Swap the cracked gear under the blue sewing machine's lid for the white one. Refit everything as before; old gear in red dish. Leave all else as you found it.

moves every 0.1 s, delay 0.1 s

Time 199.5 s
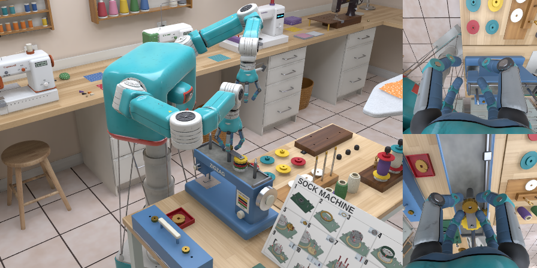C528 R527692586500600500598500479033t500477623i523500623m500523623r477500623e491640523 L548671647500600500599500486041t500527623i528500624m500473623r472500623e556606718

R499499501500503500500t500504500i495500500r504500500
R499499501500507500500t500504500i495500500m500495500r505500500
R499499500500520500500t500504500i495500500m500495500
R499499500500534500500t500504500i499500500m500499500r500500501
R499499500500546500500t500504498i492500496m500492496r507500497
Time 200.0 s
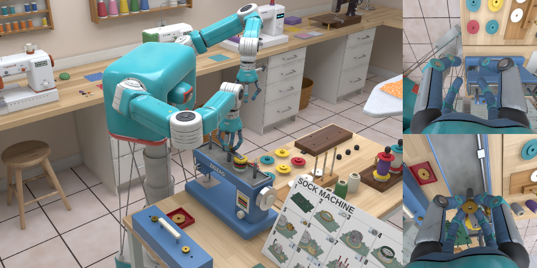C528 R527692586500600500591500458023t500482623i518500624m500518624r482500624e491641524 L548671647500600500599500486041t500527623i528500624m500473623r472500623e556606718

R499499500500554500500t500512493i480500488m500480489r519500489
R499499500500557500500t500519488i470500480m500471481r529500481
R499498500500557499500t500518490i473500483m500474484r526500484
R499498500500557499500t500517490
R499498500501557500500i473500483m500474484r525500484e498496498
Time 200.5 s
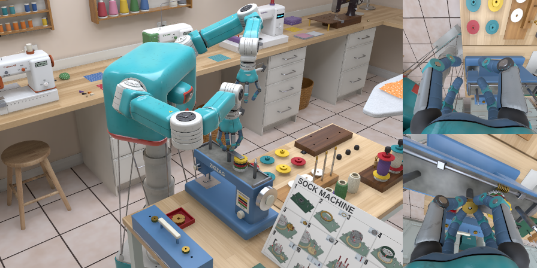C528 R528693586500600500523500403019t500484622i516500623m500517622r484500622e491641524 L548671647500600500599500486041t500527623i528500624m500473623r472500623e556606718

R499498500501558500500t500518489i473500482m500473483r526500483
R499498500500558500500i472500482
R499498500500557500500t500520488i470500480m500471481r529500481
R499498500500557500500
R499498500500557500500
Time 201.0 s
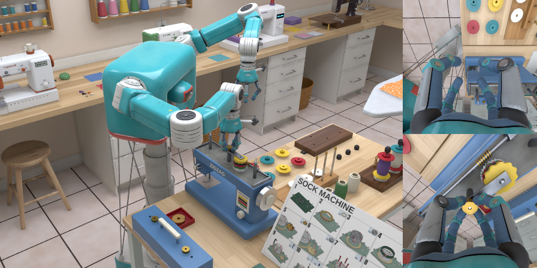C528 R528693586500600500418500442019t500484622i516500622m500516622r484500622e491640524 L548671647500600500599500486041t500527623i528500624m500473623r472500623e556605718

R499498500500557500500i471500480
R499498500500558499500
R499498500500558499500e500495499
R499497500501558500500
R499497500501557500500
